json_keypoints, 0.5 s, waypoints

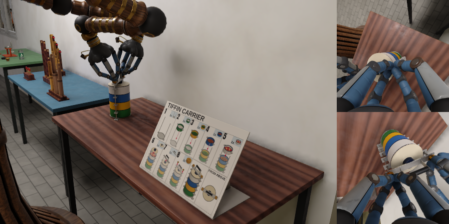R 589 -17 226, 36 -24 -90, 75 -50 44, 0, tips 0 -8 177, 10 1 179, -1 10 179, -12 0 180. L 708 43 222, -36 25 -90, 56 83 0, 10, tips 0 17 178, 10 0 179, 0 -13 179, -7 1 174. Base. Camera -442 -1136 581, 75 57 -34, 60 -80 0
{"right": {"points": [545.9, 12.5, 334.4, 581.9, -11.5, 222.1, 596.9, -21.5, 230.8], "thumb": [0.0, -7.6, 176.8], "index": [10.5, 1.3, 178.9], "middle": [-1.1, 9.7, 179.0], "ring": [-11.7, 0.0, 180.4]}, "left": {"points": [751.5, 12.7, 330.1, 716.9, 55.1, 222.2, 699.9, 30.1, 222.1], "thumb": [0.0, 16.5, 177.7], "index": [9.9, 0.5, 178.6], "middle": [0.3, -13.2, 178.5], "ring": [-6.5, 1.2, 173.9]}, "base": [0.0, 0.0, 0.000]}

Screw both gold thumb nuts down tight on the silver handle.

{"right": {"points": [548.4, 10.1, 338.3, 584.3, -14.7, 226.0, 599.2, -24.7, 234.8], "thumb": [0.0, -2.6, 172.8], "index": [-3.5, 0.3, 169.9], "middle": [-0.2, -4.4, 169.9], "ring": [4.3, 0.0, 169.4]}, "left": {"points": [749.8, 11.5, 336.1, 712.5, 49.6, 228.2, 701.1, 33.1, 228.1], "thumb": [0.0, 15.2, 177.8], "index": [9.9, -0.5, 176.6], "middle": [0.3, -11.2, 176.6], "ring": [-12.5, -1.8, 176.9]}, "base": [0.0, -0.3, 0.000]}
